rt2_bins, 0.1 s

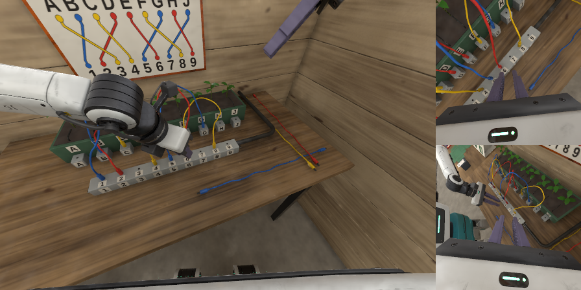R 538 -146 359, -10 62 -78, 83 -38 -41, 23. L 435 89 115, 38 -16 -91, -40 -91 -1, 23. Base. Camera 148 -3 463, 67 -3 -74, -4 -100 0

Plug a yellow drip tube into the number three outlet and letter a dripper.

0 121 112 119 118 136 126 209 127 127 128 123 129 117 209 128 128 128
